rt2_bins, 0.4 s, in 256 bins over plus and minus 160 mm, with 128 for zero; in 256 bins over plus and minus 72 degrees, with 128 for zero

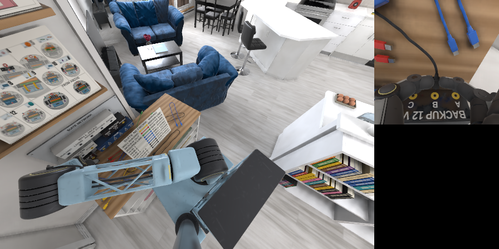R 670 572 878, 30 13 -94, -25 97 5, 8, tips 0 -17 158, 30 126 155, 0 14 159, -30 125 156. Base. Camera -7 158 1897, 41 -35 -84, -65 -76 0

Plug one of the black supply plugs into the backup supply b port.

0 130 128 128 128 128 128 255 128 128 128 128 128 128 128 128 128 128 128 128 128 128 128
